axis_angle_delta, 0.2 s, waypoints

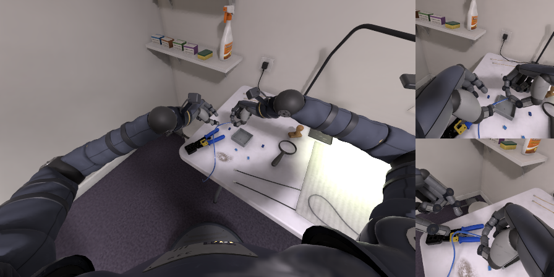R 511 -143 921, -1 50 -87, 100 2 0, 0, tips 18 38 107, 19 51 108, 7 45 65, -10 42 57, -22 41 52. L 507 -76 953, 3 -74 -68, -99 6 -11, 14, tips 15 -27 125, 15 -67 125, 6 -43 75, -10 -40 66, -22 -39 60. Base. Head -6 52. Camera 125 -8 1319, 62 -6 -78, -10 -100 0

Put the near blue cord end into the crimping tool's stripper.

right position: -0.1 0.1 0.1; gripper: 0.0; thumb: 0.1 0.4 -0.2; index: 0.1 -0.4 -0.3; middle: 0.0 0.0 0.0; ring: 0.0 -0.1 0.0; little: 0.0 0.0 0.0
left position: 0.1 -1.2 -1.0; rotation: -0.15 0.76 0.63 8.8; thumb: -0.1 0.0 0.0; index: 0.0 0.0 0.0; middle: 0.0 0.0 0.0; ring: 0.0 0.0 0.0; little: 0.0 0.0 0.0
base: 0.0 0.0 0.0
